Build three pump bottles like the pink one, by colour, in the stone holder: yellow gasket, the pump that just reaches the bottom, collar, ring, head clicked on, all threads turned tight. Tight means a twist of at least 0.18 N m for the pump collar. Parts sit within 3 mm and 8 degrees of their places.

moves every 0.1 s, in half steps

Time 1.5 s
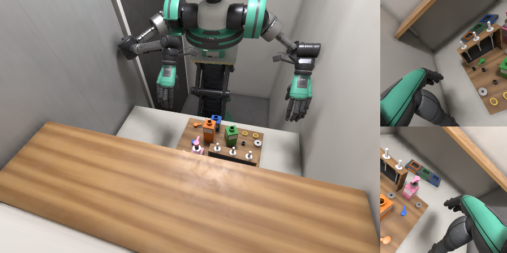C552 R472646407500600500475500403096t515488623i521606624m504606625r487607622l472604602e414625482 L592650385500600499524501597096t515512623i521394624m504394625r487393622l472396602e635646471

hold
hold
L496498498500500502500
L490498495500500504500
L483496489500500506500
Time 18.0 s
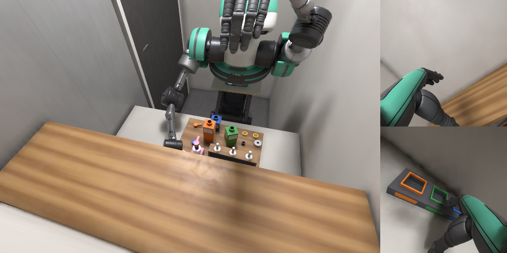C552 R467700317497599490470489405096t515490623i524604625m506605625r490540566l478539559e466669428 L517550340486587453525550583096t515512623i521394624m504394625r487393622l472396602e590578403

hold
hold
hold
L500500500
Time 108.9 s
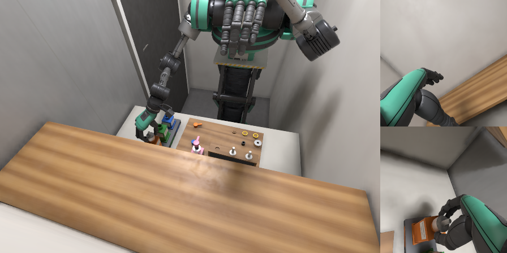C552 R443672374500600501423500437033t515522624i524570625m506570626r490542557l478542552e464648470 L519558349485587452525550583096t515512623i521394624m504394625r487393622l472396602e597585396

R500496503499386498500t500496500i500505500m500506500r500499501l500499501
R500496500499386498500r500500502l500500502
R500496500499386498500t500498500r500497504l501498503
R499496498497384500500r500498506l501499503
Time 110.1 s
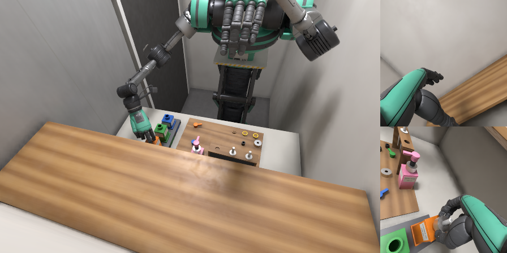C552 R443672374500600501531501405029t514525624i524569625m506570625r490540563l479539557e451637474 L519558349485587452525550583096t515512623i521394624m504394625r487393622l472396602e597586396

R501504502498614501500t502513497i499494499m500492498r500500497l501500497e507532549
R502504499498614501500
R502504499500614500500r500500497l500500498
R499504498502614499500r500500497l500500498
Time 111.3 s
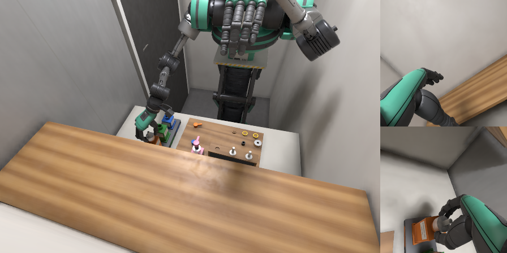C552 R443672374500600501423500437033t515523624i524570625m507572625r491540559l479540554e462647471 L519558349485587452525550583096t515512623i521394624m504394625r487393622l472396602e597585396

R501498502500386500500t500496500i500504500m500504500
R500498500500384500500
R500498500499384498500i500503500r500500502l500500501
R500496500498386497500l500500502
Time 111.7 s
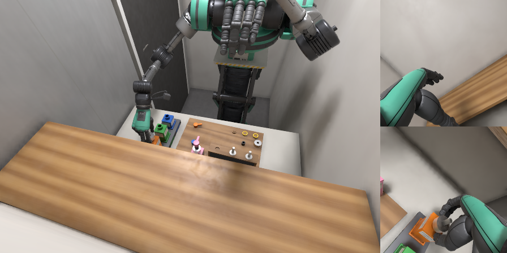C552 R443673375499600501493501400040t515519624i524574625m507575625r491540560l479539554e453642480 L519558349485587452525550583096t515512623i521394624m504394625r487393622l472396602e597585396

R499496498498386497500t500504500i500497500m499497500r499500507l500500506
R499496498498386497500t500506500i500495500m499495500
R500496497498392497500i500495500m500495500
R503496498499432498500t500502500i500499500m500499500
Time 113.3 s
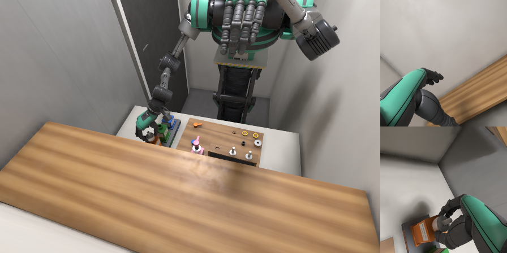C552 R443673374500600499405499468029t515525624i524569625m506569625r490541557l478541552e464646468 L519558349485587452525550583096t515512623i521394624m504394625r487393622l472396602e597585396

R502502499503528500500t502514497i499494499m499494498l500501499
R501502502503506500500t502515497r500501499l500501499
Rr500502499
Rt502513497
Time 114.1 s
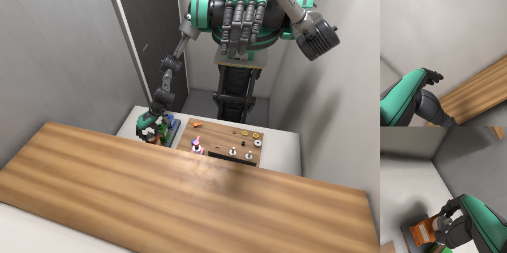C552 R443673374499600500404499472030t515524625i524569625m506570625r490542556l478542551e466646465 L519558349485587452525550583096t515512623i521394624m504394625r487393622l472396602e597585396

R498498501502442499500t500499500i500502500m500501500
R500498500500406497500t500498500i500502500m500502500
R498496501499390498500t500498500i500503500m500503500
R501496502497386500500t500495500i500504500m500505500r500499502l500499501
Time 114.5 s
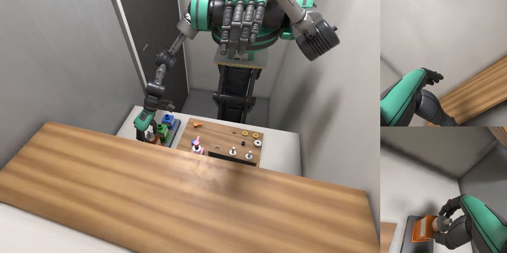C552 R443673374499600501440501420035t515522625i524572625m506572625r490542556l478542551e458645475 L519558349485587452525550583096t515512623i521394624m504394625r487393622l472396602e597585396

R500496500497386500500t500496500m500503500r500499503l501497503
R500496500499386498500m501502500r500499507l501498505
R499496498499386498500i500501500
R499496498498384497500t500506500i500496500m501496500r499499507l500500506
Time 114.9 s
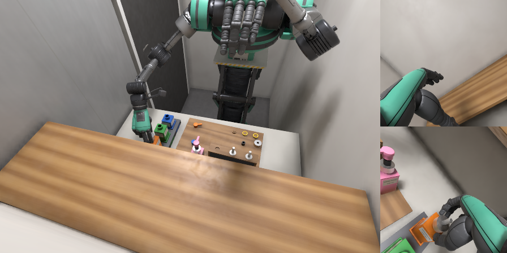C552 R443673375499600502516502401041t515519625i524575625m506575625r491541563l479539556e451639480 L519558349485587452525550583096t515512623i521394624m504394625r487393622l472396602e597585396

R499498498498384497500i500495500m500495500
R500496497496400498500t500506500i500495500m500495500
R503496498497442500500i500499500m500499500
R502496499500496500500t500507498i499497499m500498499r500501499l501500499
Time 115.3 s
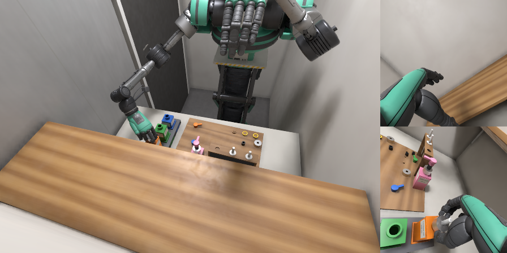C552 R443673374499600500566500425032t515524625i524571626m506571625r490540566l478539560e452633468 L519558349485587452525550583096t515512623i521394624m504394625r487393622l472396602e597585396

R501500502500554500500t501512497i499494499m500495498r500500497l501500497
R500502503500594500500t501514496i499493498m500494498
R500502503500610500500i499492498m500493498r500500497l501500497
R501504502500612500500r500500497l501501497
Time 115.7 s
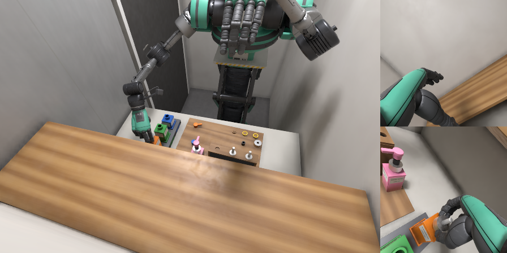C552 R442673375499600501508501400029t515526624i524570625m507570625r490540563l479539556e450637479 L519558349485587452525550583096t515512623i521394624m504394625r487393622l472396602e597585396

R502504499500614500500i499493499
R502502499500616500500t502513497r500500497l500500498
R500502497500616500500r500501497l500500498
R499502498501614502500
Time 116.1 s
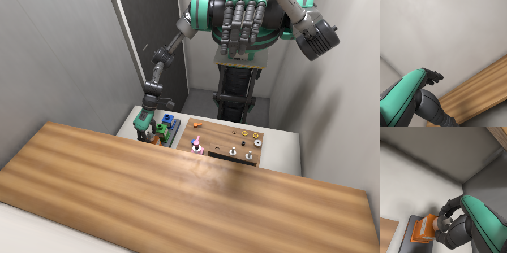C552 R443673374500600499434500425029t515525624i524569625m507569625r490540559l479540553e455643478 L519558349485587452525550583096t515512623i521394624m504394625r487393622l472396602e597585396

R500502500503614500500
R500502500503602500500t501509498i500496499m500496499r500500499l500500499
R503502500503558500500t500502500i500499500m500499500r500499500l500500501
R503500500503506500500t500499500i500501500m500501500r500500501l500500501
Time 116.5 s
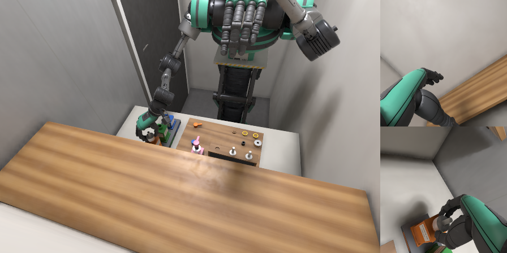C552 R443673374500600500404500471030t514524624i524570625m507570625r490540559l478540553e464645465 L519558349485587452525550583096t515512623i521394624m504394625r487393622l472396602e597585396

R498498501503448500500t500499500i500502500m500502500r500500501
R498498501502406499500t500498500i500502500m500502500
R500498503500388500500t500498500i500503500m500503500
R501498502499386498500t500496500i500503500m500503500
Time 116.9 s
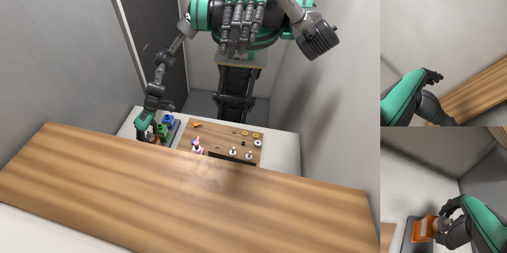C552 R443673374499600501433500426035t515522624i524572625m507572625r490540559l478540554e457644476 L519558349485587452525550583096t515512623i521394624m504394625r487393622l472396602e597585396

R501498502499386498500i500503500m500502500r500500501
R500496500499384498500r500500502l501499502
R499496498499384498500m500501500l501499504
R499496498498386497500t500505500i500496500m500497500r500500506l500499505
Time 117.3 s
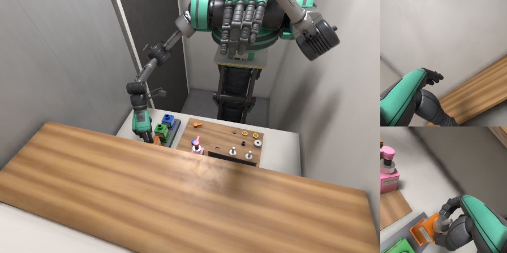C552 R443673374498600501517502401040t515519624i524575625m507574625r490540561l479539556e450638480 L519558349485587452525550583096t515512623i521394624m504394625r487393622l472396602e597585396

R499498498498386497500i500495500m500496500l500500504
R500496497498398497500i500495500
R503496498498442497500t501500500i500499500m499500500
R503498500499496498500t501505499i499498499m500498499r500500499l500500499
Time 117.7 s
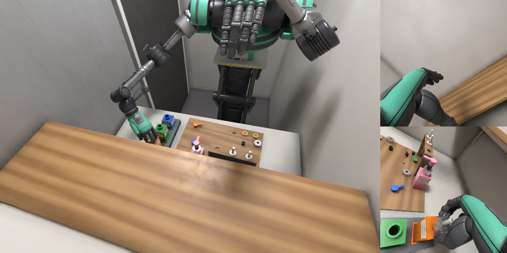C552 R443673374500600500566500425033t515523624i524570625m506571625r490540566l479539559e451632468 L519558349485587452525550583096t515512623i521394624m504394625r487393622l472396602e597585396

R500502503501554502500t501511498i499496499m500496499r500500497l501500497
R498502504501594502500t501513497i499494499m500494499
R500502503500610500500t501510498i500495499r500500497l501501497
R503504500500612500500t501511497m499494498r500500497l501500497
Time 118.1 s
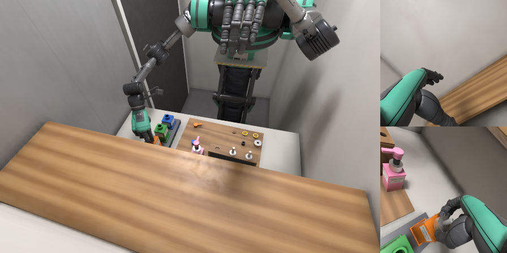C552 R442673375499600501508501400029t515526624i524568625m506571625r490540562l479539556e449636479 L519558349485587452525550583096t515512623i521394624m504394625r487393622l472396602e597585396

R502504499500614500500i499495499
R502504499500616500500t501513497i499494499m500492498r500500497l500500498
R500504497500616500500r500500497l500500498
R499502498501614502500
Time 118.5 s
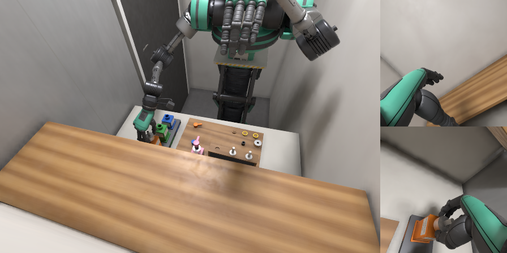C552 R443673374500600500441500419028t515526624i524568625m507570625r490540559l479539554e454642478 L519558349485587452525550583096t515512623i521394624m504394625r487393622l472396602e597585396

R500504500501614502500m499493498r500501498l500501498
R500502500503602500500t501509498i500497499m499496499l500501499
R503500500503560500500t500502500i500499500m500499500r500500501l500500501
R503500500503506500500t500499500i500501500m501501500
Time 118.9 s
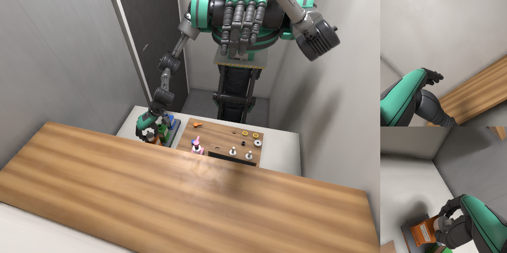C552 R443673374500600500404500471029t515525624i524568625m506571625r491540558l479540552e463644466 L519558349485587452525550583096t515512623i521394624m504394625r487393622l472396602e597585396

R500498503502446499500t500498500i500501500m501501500
R498498504502406499500t500498500i500502500m500502500
R500498503500388500500t500498500i500503500m500503500
R500496500499384498500t500497500i500504500m500503500
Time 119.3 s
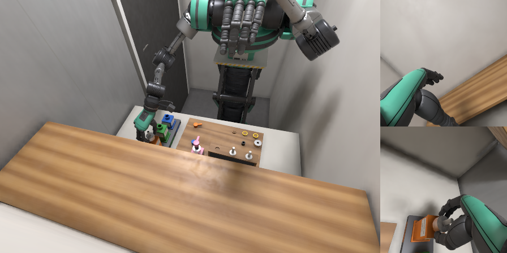C552 R443673375499600501432500426034t515523624i524570625m507573625r491540559l479540553e456643476 L519558349485587452525550583096t515512623i521394624m504394625r487393622l472396602e597585396

R502496499499384498500m500501500
R500498500499386498500t500498500
R500498500499386498500t500498500i500501500m499500500r500500502l500500502
R497496500498386497500t500504500i500497500m500497500r499500507l500499506
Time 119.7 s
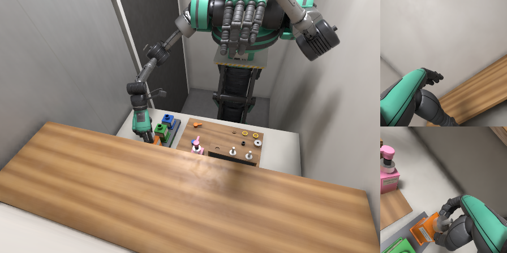C552 R443673375499600502506502400039t515520624i524574625m507574625r491540560l479540554e449637480 L519558349485587452525550583096t515512623i521394624m504394625r487393622l472396602e597585396

R499496498498384497500t500505500i500496500m500495500
R502496496496398498500i500496500l500500504
R502496496496442498500t500501500i500499500m500499500
R502498499499496498500t501506499i499498500m500498499r500501499l501501499
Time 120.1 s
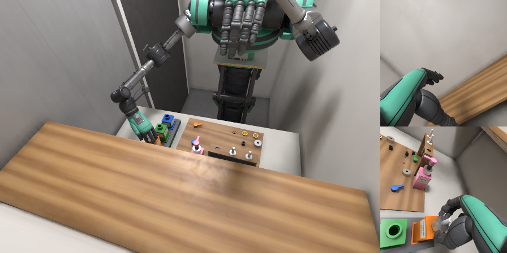C552 R443673374500600500566500425032t515523624i524570625m507570625r490540566l478539560e451632469 L519558349485587452525550583096t515512623i521394624m504394625r487393622l472396602e597585396

R500500503500554500500t501512497i499495499m500496498r500500497l501500497
R498502504501594502500t501513497i499494499m499495498l501500497
R501504504500610500500t501513497i499493498m499494498r500500497
R503504500500614500500r500500497l501500497
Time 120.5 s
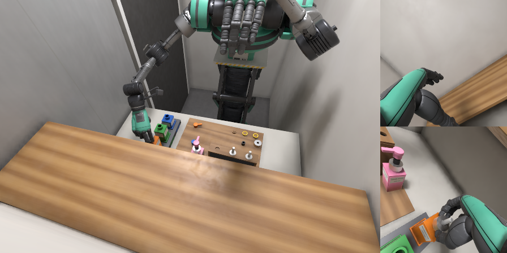C552 R443673375499600501508501400029t514526624i524569625m506569624r490540563l479539556e449636479 L519558349485587452525550583096t515512623i521394624m504394625r487393622l472396602e597585396

R503502498500614500500m500494499
R500502497500614500500r500500497
R499502498500614500500r500501497l500500498
R500504500501616502500
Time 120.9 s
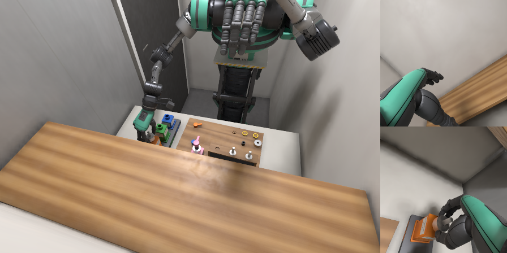C552 R443673374500600500434500425029t514525624i524569625m506569625r490540559l479539554e453641479 L519558349485587452525550583096t515512623i521394624m504394625r487393622l472396602e597585396

R500504500501616502500
R502502499501602502500r500501498l500501498
R502502499503560500500
R502502499503522500500
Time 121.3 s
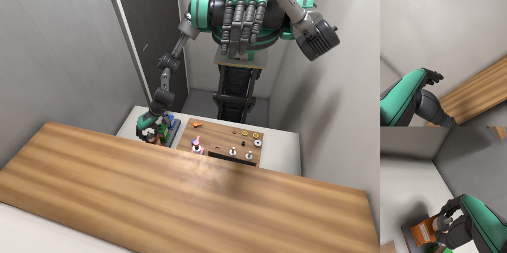C552 R443673374499600500404499473029t514525624i524569625m506569625r490541557l478540552e463644466 L519558349485587452525550583096t515512623i521394624m504394625r487393622l472396602e597585396

Rt503513497i499494499r500501499l500501499
hold
Rt502508498i500496499m500497499
R500500500502498499500t500502500i500499500m500499500
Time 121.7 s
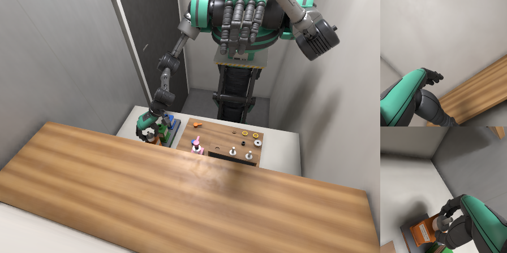C552 R443673374499600500404499473029t515525624i524569625m506569625r490542556l478541551e463644465 L519558349485587452525550583096t515512623i521394624m504394625r487393622l472396602e597585396

R500500500502482499500t499499500i500501500m500501500r500499501l500499501
R500498500500444500500t499499500i500502500m500502500
R498498501500406500500t500498500i500502500m500502500
R500496503499390498500t500498500i500503500m500503500
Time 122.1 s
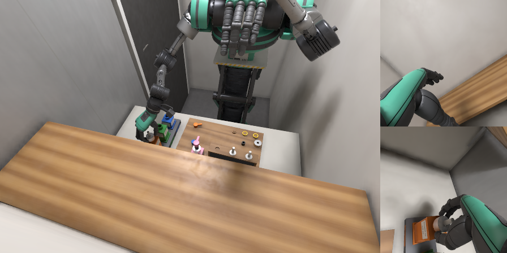C552 R443674374499600501419500441033t514523624i524571625m506571625r490541557l478540552e458644472 L519558349485587452525550583096t515512623i521394624m504394625r487393622l472396602e597585396

R500496503499386498500t500497500m500503500
R500496500499386498500i500501500
R499498498499386498500t500497500i500501500r500500502l500500503
R499498498498386497500i500501500m500501500r500499506l501499503
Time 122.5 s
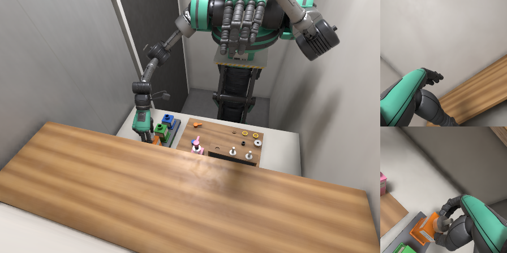C552 R443673375499600502486502401038t514520624i524573625m506574625r490541558l478540552e450638481 L519558349485587452525550583096t515512623i521394624m504394625r487393622l472396602e597585396

R497498500498386497500t501504500i500497500m500497500r500499508l501499507
R497496500496386498500i500496500m500496500
R500494497496398498500t501505500m500496500
R503496498497440500500t501500500i500501500m501500500
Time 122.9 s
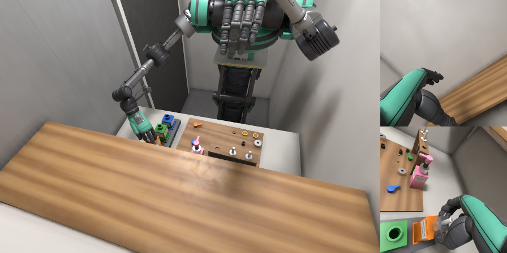C552 R443673374500600500565500424032t515523624i524570625m506571625r490540566l479539559e450632471 L519558349485587452525550583096t515512623i521394624m504394625r487393622l472396602e597585396

R502498499500494500500t500505499i499498500m500499500
R500502503501554502500t500511498i499496499m500496499r500500497l500500498
R498504504501594502500t501514497i499494499m500494498l501500497
R501504504500608500500t502512497m500494498
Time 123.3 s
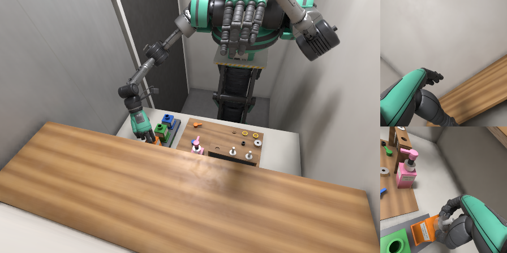C552 R442673374499600501528501404029t514526624i523569625m506571625r490540563l479539557e449634476 L519558349485587452525550583096t515512623i521394624m504394625r487393622l472396602e597585396

R501504502499610498500t502512497i500494499m500492498r500500497l501501497
R502504499500612500500
R500504497500614500500r500500497l500500498
R500504497501614502500r500500497l500500498
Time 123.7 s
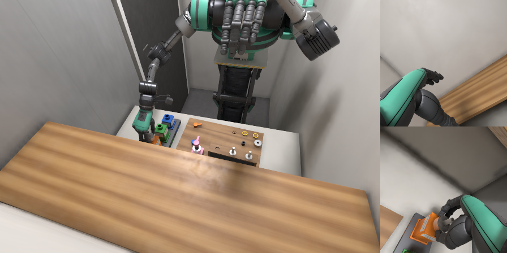C552 R443674374500600500461500408029t515526624i524569625m507570625r491540561l479540555e450639481 L519558349485587452525550583096t515512623i521394624m504394625r487393622l472396602e597585396

R499504498501614502500
R500504500501616502500
R500502500501604502500t501509498i499497499m500496499l500500499
R502500499503564500500t500503500i500499500m500499500l500500501
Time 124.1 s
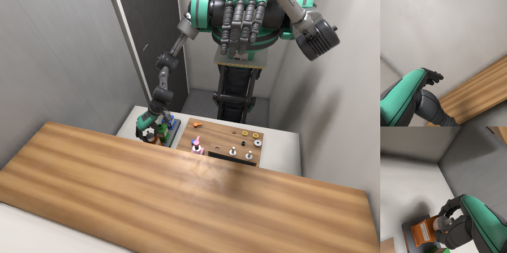C552 R443674374499600499405499468029t515525624i524569625m507570625r491540558l479540553e461644468 L519558349485587452525550583096t515512623i521394624m504394625r487393622l472396602e597585396

R500500500503512500500t500499500i500501500m500501500r500500501l500500501
R500498503502452499500t500499500i500501500m500501500
R498498504502410499500t500498500i500502500m500502500e447490567
R500498503500390500500t500498500i500503500m500503500
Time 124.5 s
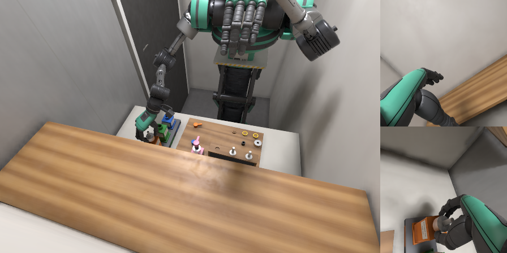C552 R442674374499600501424500435033t515523624i524571625m507572625r491540559l479540554e457643472 L519558349485587452525550583096t515512623i521394624m504394625r487393622l472396602e597585396

R501498502499384498500t500497500i500503500m500503500
R502496499499384498500t500498500m500501500
R500496500499386498500t500498500r500500501l500500501
R499496498499388498500t500498500i500501500m500501500r500500503l500500502
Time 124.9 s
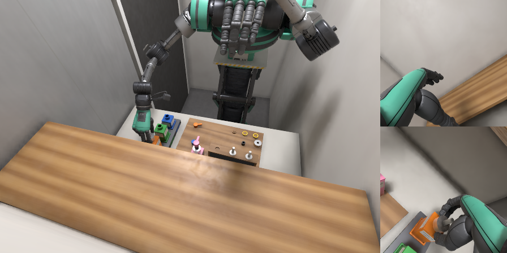C552 R443674375499600502484502401038t515521624i524573625m507574625r491540560l479540554e449637481 L519558349485587452525550583096t515512623i521394624m504394625r487393622l472396602e597586396

R499496498498390497500t500503500i500498500m500498500r499500507l500499506
R499496498498388497500t500505500i500496500m500495500
R500496497496394498500
R503496498496432498500t500499500i500501500m499500500
